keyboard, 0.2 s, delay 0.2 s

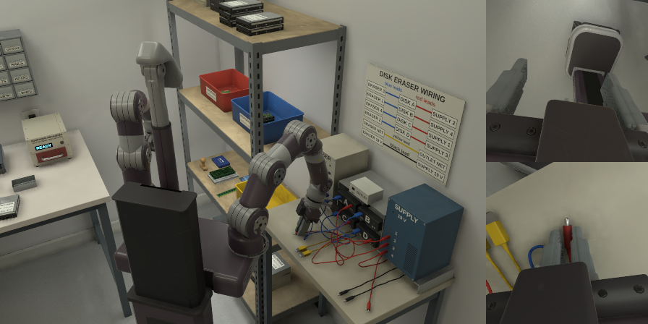R 181 1122 1356, -32 94 -8, -24 0 97, 14. L -358 897 1505, 0 100 0, 95 0 -31, 94. Base. Camera 1138, -2 51 86, 100 4 0

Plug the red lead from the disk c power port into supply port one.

R> x12
